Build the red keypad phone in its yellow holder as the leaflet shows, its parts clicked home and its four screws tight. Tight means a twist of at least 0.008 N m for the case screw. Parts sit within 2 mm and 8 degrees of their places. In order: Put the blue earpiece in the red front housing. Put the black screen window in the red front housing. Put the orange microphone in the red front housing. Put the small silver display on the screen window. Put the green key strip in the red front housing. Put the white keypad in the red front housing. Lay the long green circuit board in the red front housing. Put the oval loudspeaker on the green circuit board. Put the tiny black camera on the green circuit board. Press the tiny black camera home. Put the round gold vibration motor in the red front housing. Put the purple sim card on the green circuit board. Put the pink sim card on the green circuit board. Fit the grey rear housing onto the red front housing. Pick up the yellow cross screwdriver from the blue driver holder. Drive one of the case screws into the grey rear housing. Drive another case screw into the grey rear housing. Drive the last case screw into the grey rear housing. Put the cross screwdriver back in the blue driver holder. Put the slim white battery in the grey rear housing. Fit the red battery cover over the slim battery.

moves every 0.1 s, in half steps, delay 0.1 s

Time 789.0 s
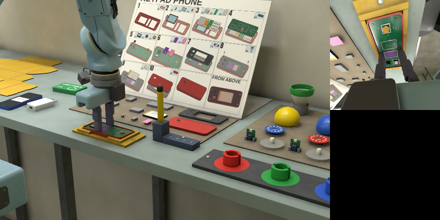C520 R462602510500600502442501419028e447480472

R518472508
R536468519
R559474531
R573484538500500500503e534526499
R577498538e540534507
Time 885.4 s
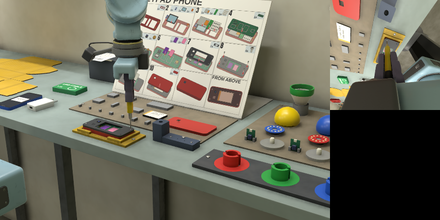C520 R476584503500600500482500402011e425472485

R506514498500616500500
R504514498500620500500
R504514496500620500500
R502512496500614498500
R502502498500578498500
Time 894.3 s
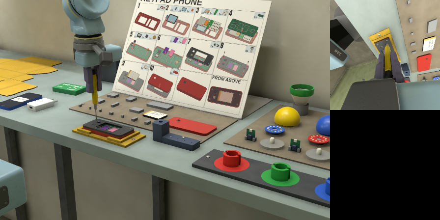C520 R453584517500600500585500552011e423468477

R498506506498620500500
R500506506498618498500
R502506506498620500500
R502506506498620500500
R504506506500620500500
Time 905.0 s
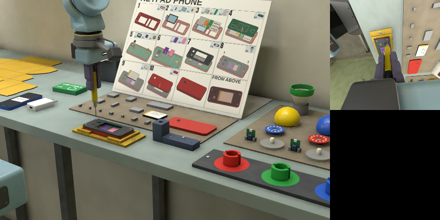C520 R453582516500600500537500593011e424468474

R506500498500416502500
R504502500500448500500
R502500500500472500500
R500500500500488500500
R500500500500496500500
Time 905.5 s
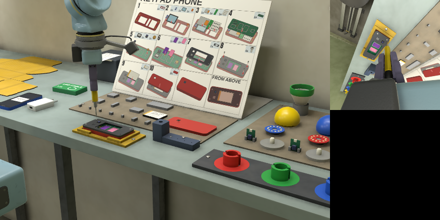C520 R454582516500600500481500598011e427469471

hold
hold
hold
R500504500
R500508500
R500512500
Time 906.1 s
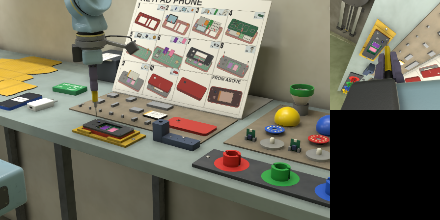C520 R454582516500600500480500598011e427469471

R500510500
R500506500
R500506500500508500500
R498506500500548500500
R496506500500594500500
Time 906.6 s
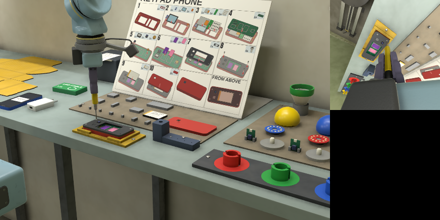C520 R454584516500600500486500599011e427469473

R494506502498614498500
R494506502498616498500e471498531
R496506504500618498500
R496506504500618500500
R498506506498618500500
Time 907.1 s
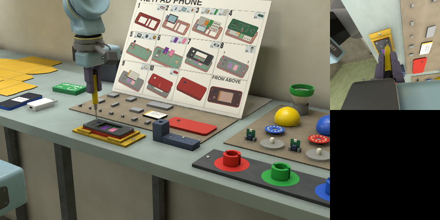C520 R453584517500600500573500569011e421468478

R498506506498618500500
R500506506498620500500
R502506506498618500500
R502506506498620500500
R504506506498620498500
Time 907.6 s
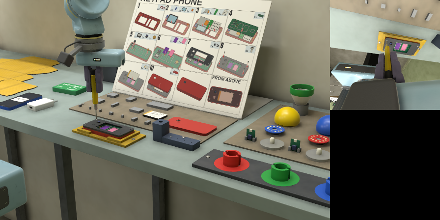C520 R453584518500600500590500457011e415469486

R504506504500620500500
R506506504500618500500
R506506502500618500500
R506506502498618500500e477510537
R506506500500620500500
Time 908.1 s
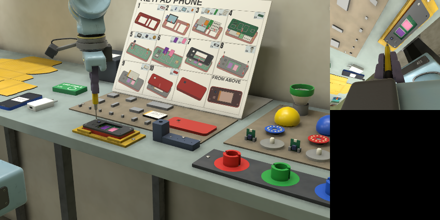C520 R454584519500600500513500401011e411470491

R506506498500620498500
R506506498500620498500
R504506496500620500500
R504506496500618500500
R502506496500620498500
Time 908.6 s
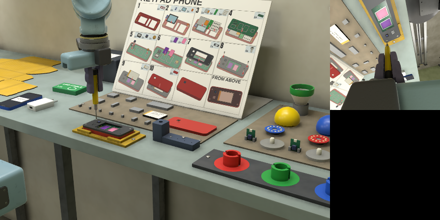C520 R456584518500600499417499444011e404473500

R500506496500620498500
R500504496500612498500
R500496498500570498500
R500488502500520498500
R500488502502458500500
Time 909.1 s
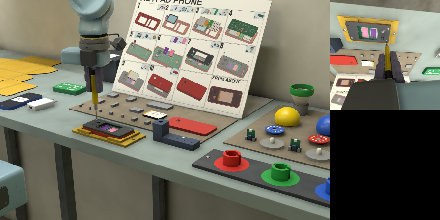C520 R456584517500600499406500535011e396477509

R502494504502410500500
R502500506500390500500
R498500506500388502500
R498500506500388502500
R498500506500390502500
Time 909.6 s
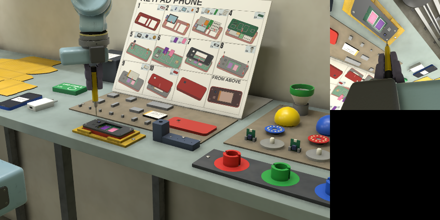C520 R456582518500600500412500452011e403472499

R496500504500388500500
R494500502502386500500
R494500502502386502500
R494500502500390502500
R494500500500388500500
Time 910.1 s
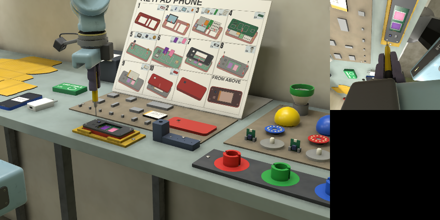C520 R454582519500600500500500400011e410469491

R494500498500388500500
R494500498502386500500
R494500496502386502500
R496500494500388500500
R498500494500386500500
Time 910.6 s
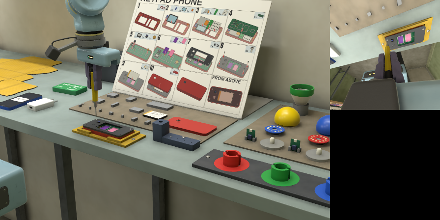C520 R453582519500600500581500442011e414468485

R498500494500384502500
R500500492502386502500
R500500494502390500500
R502500494502388500500
R504500496500386502500
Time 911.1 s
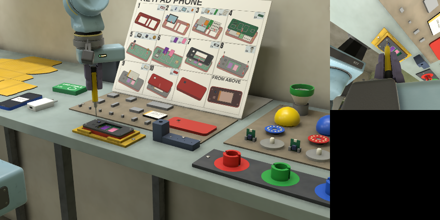C520 R453582517500600500590500543011e419467479

R504500496500386502500e518502486
R504500496500384502500
R504500498502390500500
R506500498502416500500
R504500500500448502500
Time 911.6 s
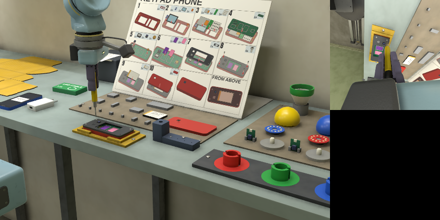C520 R454582516500600500505500600011e424468474

R502500500500474502500
R502500500500490500500
R500500500500496500500
hold
R500500500
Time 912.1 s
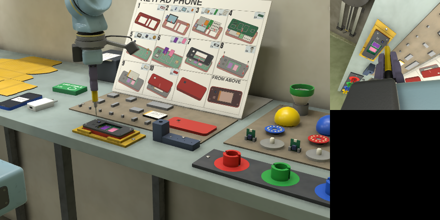C520 R454582516500600500479500598011e426468473

hold
hold
R500504500
R500510500
R500512500
R500510500
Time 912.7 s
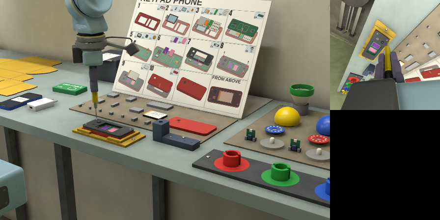C520 R454583516500600500479500598011e426469473

hold
R500506500500508500500
R498506500500548500500
R496506500498592498500
R494506502498614498500
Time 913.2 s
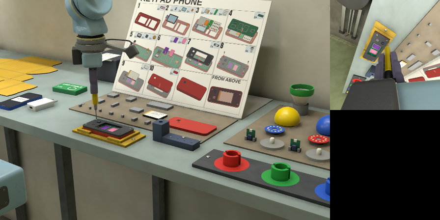C520 R454584516499600500503500600011e425469475

R494506502498620498500
R496506504500620498500
R496506504498618498500
R498506506498618500500
R500506506498620500500
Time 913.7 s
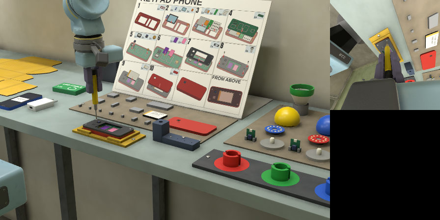C520 R453584517500600500585500552011e419468480

R500506506498620500500
R502506506498618498500
R502506506498620498500e477506535
R504506506500620500500
R506506504500622500500
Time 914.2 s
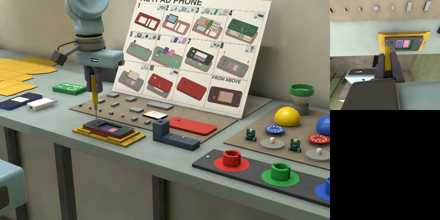C520 R453584518500600500585500448011e414469487

R506506504500620500500
R506506502498618500500
R506506502498616500500
R506506500500620498500e475514539
R506506498500620498500
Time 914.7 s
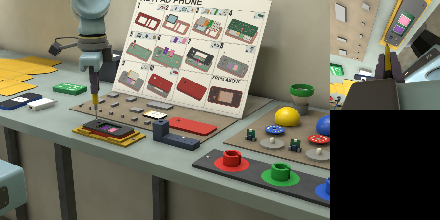C520 R455584519500600499491499400011e408471495

R506506498500618498500
R506506496500618500500
R504506496500620498500
R502506496500620498500
R500506494500622498500
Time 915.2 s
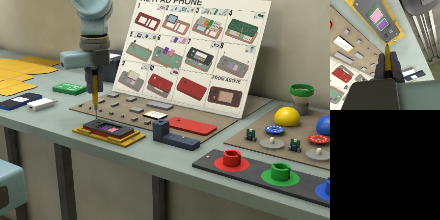C520 R456584517499600499403499475011e399476507

R500504496500610498500
R500496498500568498500
R500488502500520498500
R500490502502458500500
R502496504502410500500
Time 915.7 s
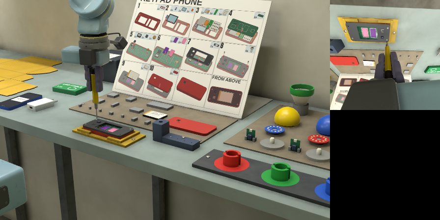C520 R456583517500600500407500536011e394479512

R502500506500390500500
R500498506500388502500
R498500506500386502500
R498500504500388500500
R494500504500388500500
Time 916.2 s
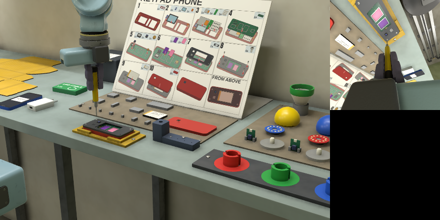C520 R456582518500600500418500443011e402472501

R494500504500386502500
R494500502500388502500
R494500502502388500500
R494500500502386500500
R494500498500388500500
